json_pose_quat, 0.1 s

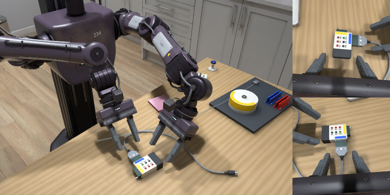R 571 -163 49, 64 -8 -77, -13 -99 0, 50. L 663 -110 52, -7 -56 -82, -99 13 0, 70. Camera 1027 -501 646, -59 54 -60, 67 74 0
{"right": {"position": [0.571, -0.163, 0.049], "rotation": [0.022, 0.938, -0.061, 0.340], "gripper": 0.050}, "left": {"position": [0.663, -0.110, 0.052], "rotation": [0.223, 0.628, -0.719, 0.197], "gripper": 0.070}}

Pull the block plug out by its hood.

{"right": {"rotation": [0.023, 0.938, -0.064, 0.340], "gripper": 0.047}, "left": {"position": [0.660, -0.122, 0.038], "rotation": [0.224, 0.628, -0.719, 0.197]}}
